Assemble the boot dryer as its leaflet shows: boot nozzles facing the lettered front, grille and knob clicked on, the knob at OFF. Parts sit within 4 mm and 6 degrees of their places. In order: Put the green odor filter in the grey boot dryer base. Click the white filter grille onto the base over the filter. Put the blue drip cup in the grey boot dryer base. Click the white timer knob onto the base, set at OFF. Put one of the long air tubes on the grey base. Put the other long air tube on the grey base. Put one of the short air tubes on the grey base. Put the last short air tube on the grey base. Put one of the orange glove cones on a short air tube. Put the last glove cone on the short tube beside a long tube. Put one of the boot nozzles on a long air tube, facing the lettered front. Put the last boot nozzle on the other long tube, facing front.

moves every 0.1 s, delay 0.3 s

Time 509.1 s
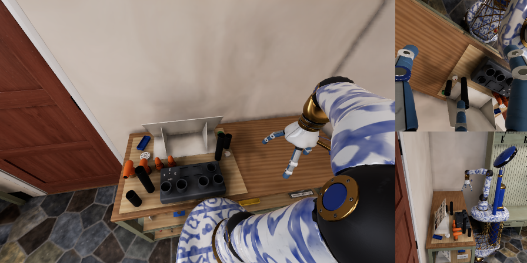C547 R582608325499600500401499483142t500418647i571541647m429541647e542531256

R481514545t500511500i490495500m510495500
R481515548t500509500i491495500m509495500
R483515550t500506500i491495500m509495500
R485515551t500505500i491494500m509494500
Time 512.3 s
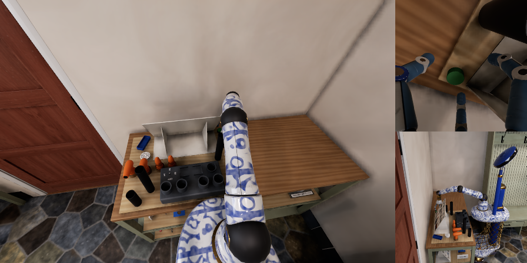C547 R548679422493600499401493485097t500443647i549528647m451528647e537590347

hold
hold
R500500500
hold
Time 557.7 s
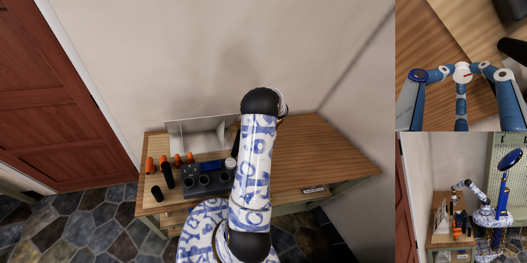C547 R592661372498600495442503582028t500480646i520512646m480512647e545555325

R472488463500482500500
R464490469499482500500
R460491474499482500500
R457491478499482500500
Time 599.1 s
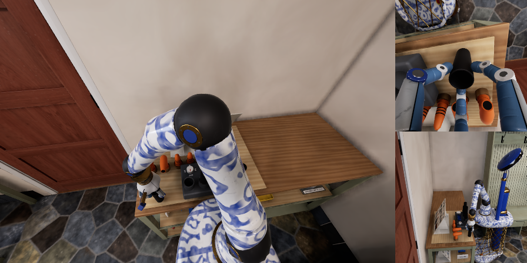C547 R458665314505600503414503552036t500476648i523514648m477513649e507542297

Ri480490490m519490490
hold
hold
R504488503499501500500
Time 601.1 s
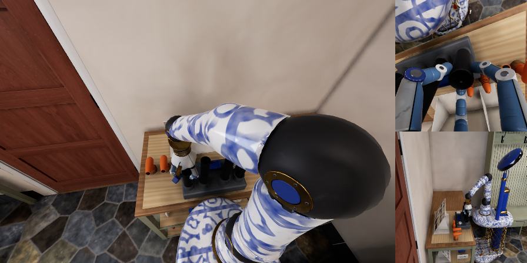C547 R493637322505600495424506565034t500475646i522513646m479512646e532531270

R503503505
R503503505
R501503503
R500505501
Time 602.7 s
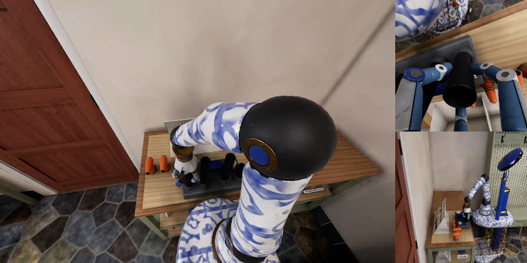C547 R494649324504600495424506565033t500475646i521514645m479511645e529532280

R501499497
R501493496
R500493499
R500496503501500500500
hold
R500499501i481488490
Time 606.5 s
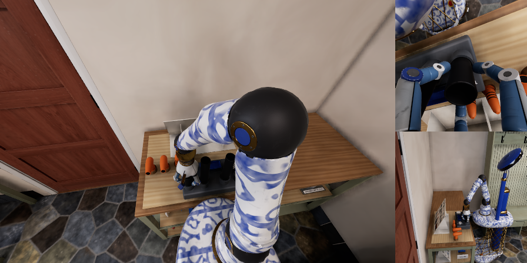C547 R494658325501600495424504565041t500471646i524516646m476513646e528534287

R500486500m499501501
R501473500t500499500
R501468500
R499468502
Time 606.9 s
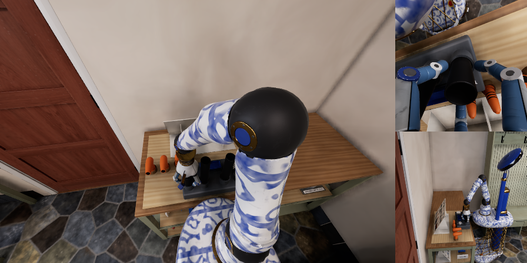C547 R494658325501600495424504565050t500467646i529517647m471516646e528534287

R491471512500497500500
R483478523501494500500
R479494535501491500500
R480508543501490500500
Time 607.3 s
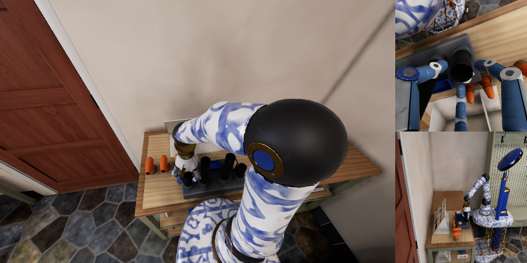C547 R493643327500600496424503565051t500466646i529517647m471516647e531531276

R491516547501490500500
R504520547502489501500
R516522543502489501500
R522522538502490501500
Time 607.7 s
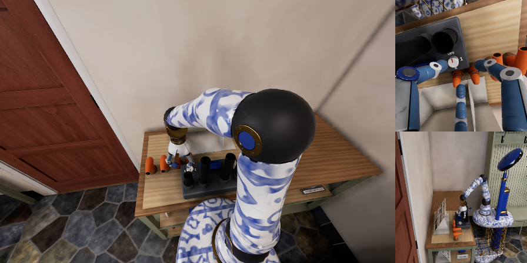C547 R486641340501600496417503556051t500466646i529517647m471516647e528534288

R519521529502492501500
R514518520502494500500
R507511511
hold
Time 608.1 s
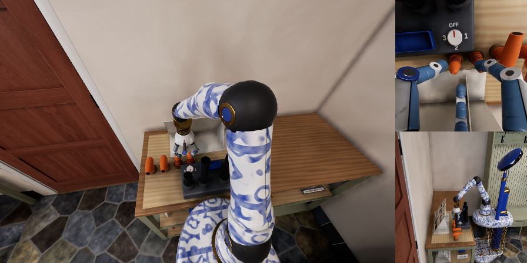C547 R491650359500600498409501541051t500466646i529517647m471516647e527540304

hold
hold
R499513500t500502501i499499500m502499500
R497527500501499500500t500503499i495496498m506497498
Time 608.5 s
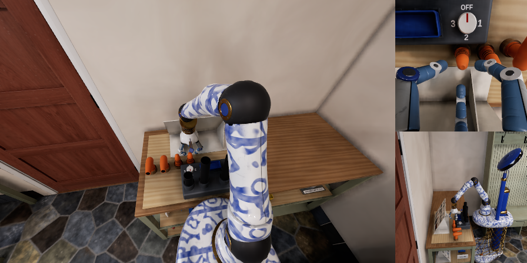C547 R494655365500600499407500537051t500466646i529517647m471516647e527543309

R497533500t500501500i499499500m502499500
R499531500t500501500
R500526500
R500519500m499501500
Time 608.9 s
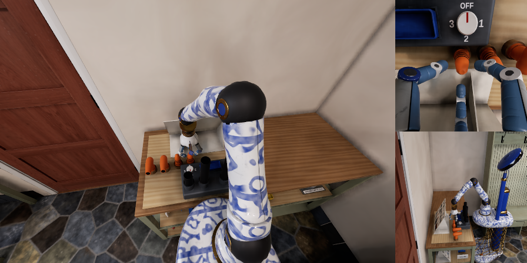C547 R494661365500600500407500536048t500468647i528516647m472516647e526545312

R501510499
R501503499
hold
hold
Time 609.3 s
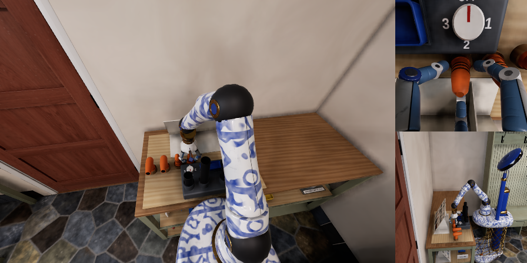C547 R493673365500600500407500536047t500469647i527516647m473515647e523550319

Rt500506500i495497500m505497500
Rt500511500i490494500m509495500
Rt500512500i489494500m510494500
Rt500512500i489494500m510494500
Rt500502498i497499498m503498498
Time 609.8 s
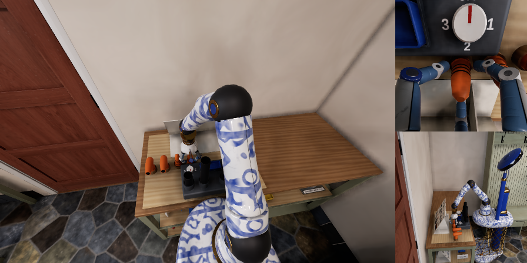C547 R494674364500600500407500536043t500471647i526515647m474515646e523550319

Rt500505496i493496495m508495495
Rt500510493i487492491m514491491
Rt500510495m514492493
Ri488494494
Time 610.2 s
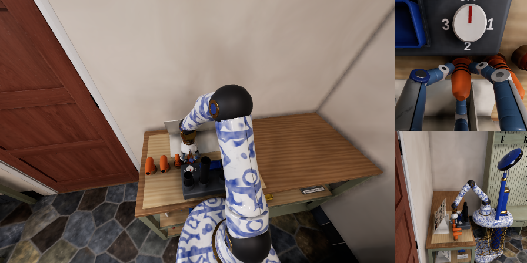C547 R494674365500600500407500536030t500478647i519511647m479512647e523550319

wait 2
R500485500m513492494
R502471501
R513465503500499500500
R524465507499498500500t500511495i487493493m515491492
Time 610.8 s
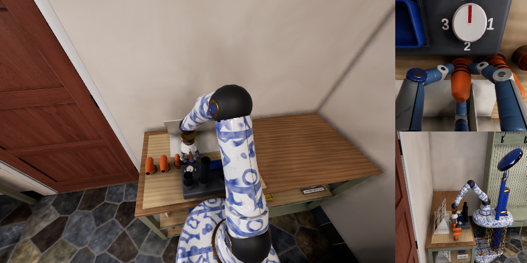C547 R494674365500600500407500536028t500479646i518510646m480512646e523550319

R534466508499498500500t500513494i485491492m517490491
R539466507500497500500t500515494i483490491m519489490
R541466504500497500500
R542467500500497499500i483491491
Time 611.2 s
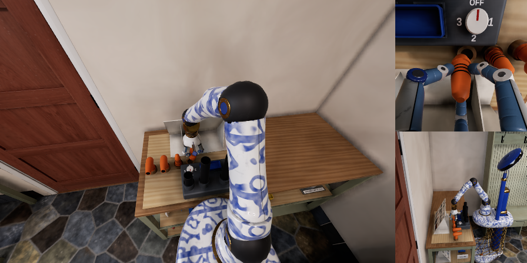C547 R499660366500600500406500535028t500479646i518510646m480511646e529544312

R542466494500497499500m518488490
R539465488
R538465483499498499500
R537466479499497499500
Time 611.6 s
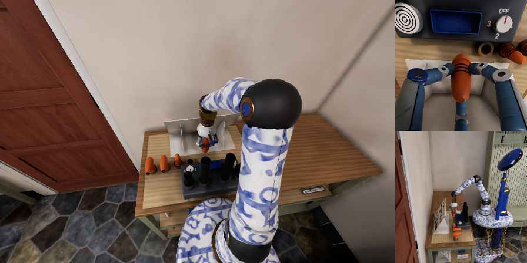C547 R517645368499600501405499530027t500479646i518510645m480512646e537538301

R535468474500497500500
R534471470500497500500
R533476465499497499500
R532483462499497499500
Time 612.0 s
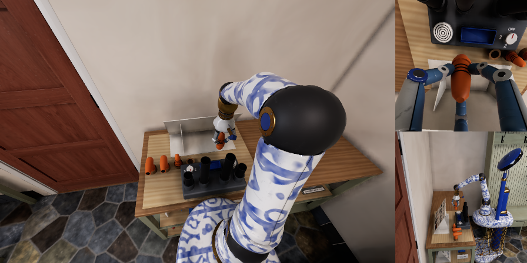C547 R534629361499600501404499526027t500479646i518510645m480511646e539533286

R528498461
R524513462499498500500
R515522475499498499500
R506524488499498499500
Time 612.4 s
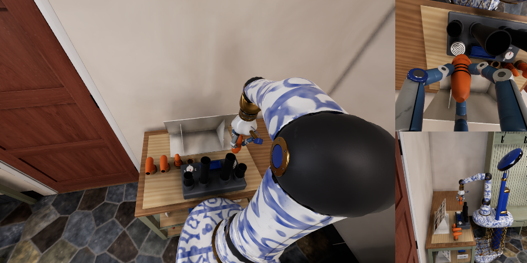C547 R549618346499600502402499522027t500479646i518510645m480511646e536531268

R502516496
hold
R500500500t500512495i486492494m516490492
Rt500509496i489494495m513492494
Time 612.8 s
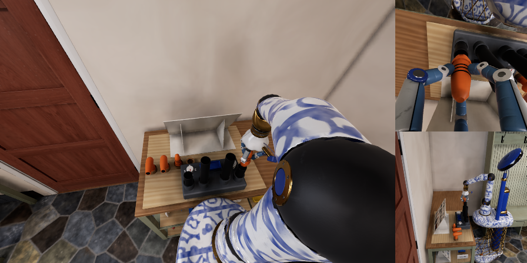C547 R556627335499600501402499519027t500479646i518510645m480511646e534531263

hold
hold
R499501501
R499503502
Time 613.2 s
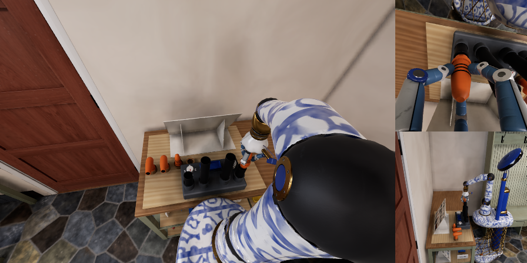C547 R556628335499600501402499519028t500479646i518510646m480511646e534531263

R500504502500500499500
R500504501
R500505501
R500506501
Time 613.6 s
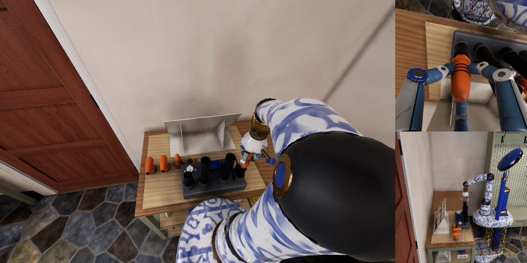C547 R555629335500600501402500519028t500479646i518510646m480511646e535531264

R500509500
R499512499
R500514500
R500514500
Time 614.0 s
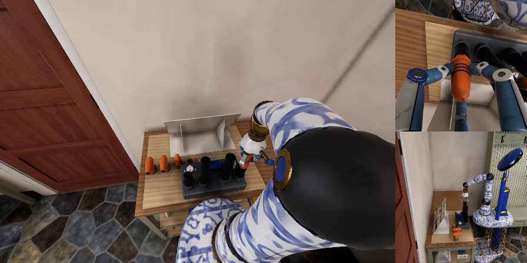C547 R555632336500600501402500519028t500479646i518510646m480511646e535531265

R500508500t500511495i488493494m514491493
R500502500t500513494i486492493m515489492
R500500500t500510496i489494495m512491494
hold
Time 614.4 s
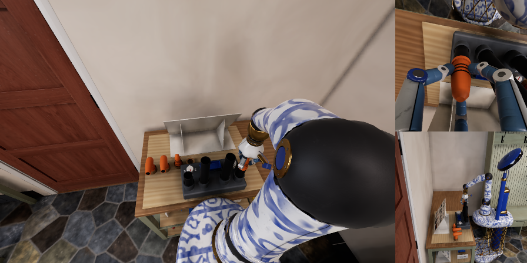C547 R555638335500600501402500519028t500479646i518510646m480511646e536531268

Rt500507497i492496497m510493496
R500499500t500503499i497498499m503498499
R500498500t500499500i501500500m500501500
Rt500499500i501501500m499501500
Rt500498500i502501500m499501500
Rt500498500m498501500
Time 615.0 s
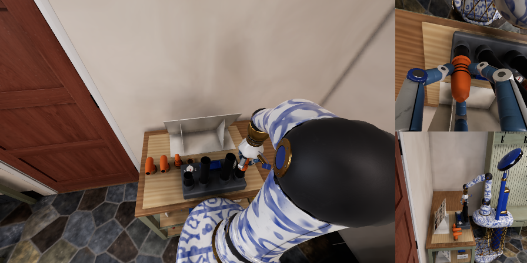C547 R555638335500600501402500519029t500478646i519511646m479511646e537531269

Rt500495500i505503500m496502500
Rt500494500i505503500m496502500
hold
Ri503502500
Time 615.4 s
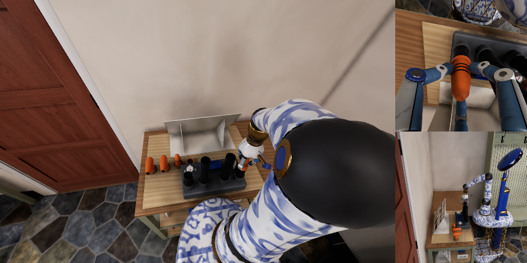C547 R555637335500600501402500519033t500476646i521512646m478513646e536531268

hold
R500498500t500498500i502501500m499501500
R500487500
R500475500
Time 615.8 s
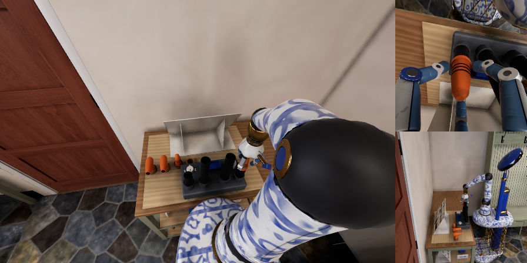C547 R555637335500600501402500519044t500470646i526515646m474515647e536531268

R500470500
R498470501
R492472505
R484475509
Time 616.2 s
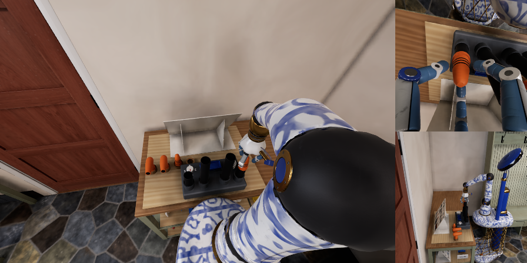C547 R555630336501600502402500519047t500468646i527515646m473516647e535531265

R474480514499499500500
R467485518500497500500
R461491520500495501500
R457497521500494501500
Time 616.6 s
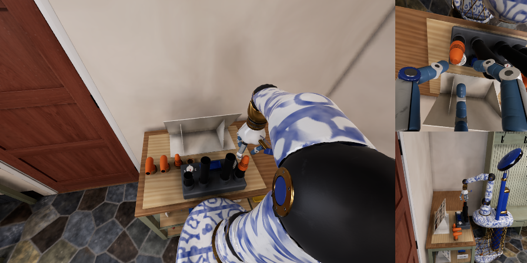C547 R548617339501600501402501518047t500468646i527515646m473516647e534531262

R456507520500494501500
R456515517500494501500
R459523514500494501500
R461529511500494501500
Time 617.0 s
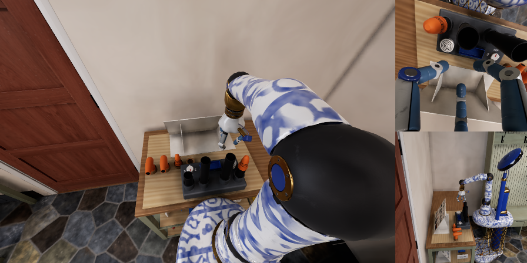C547 R532615347501600501401501511047t500468646i527515646m473516647e534531266

R463532510500494501500
R464534509500494501500
R464534508501494501500
R463533508501494501500
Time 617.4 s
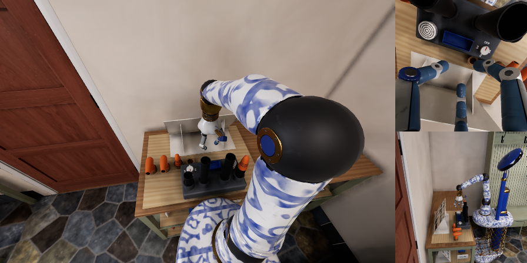C547 R512628353501600500400501501047t500468646i527515646m473516647e535532282

R461531509500494501500
R461529510500494501500e491516537
R461528510501494501500
R463525510501496501500
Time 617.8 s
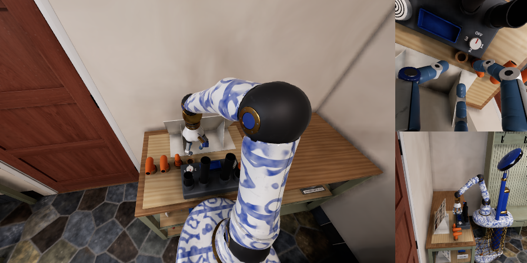C547 R498640356501600499400501492047t500468646i527515646m473516647e533535294

R468520509501498501500
R477515507
R488508503
hold
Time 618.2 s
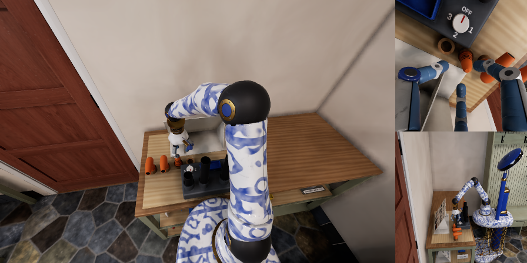C547 R479653361500600499401500485047t500468646i527515646m473516647e525544312

hold
hold
R501514499500499500500m499500500
R502528499
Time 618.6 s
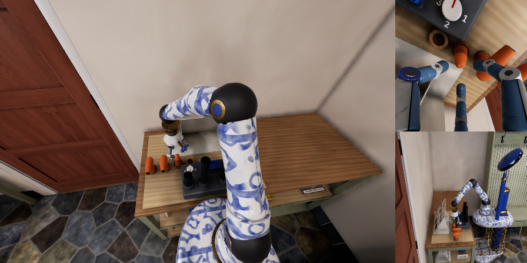C547 R476655362500600500401500485047t500468646i527515646m473516647e523546314

R501533500
R501532500
R500527499
R500520499
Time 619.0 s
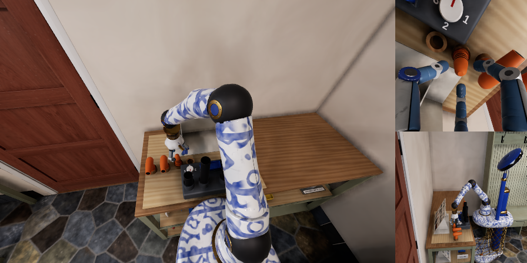C547 R477663362500600499401500484047t500468646i527515646m472516647e522548316

R500511500
hold
hold
hold
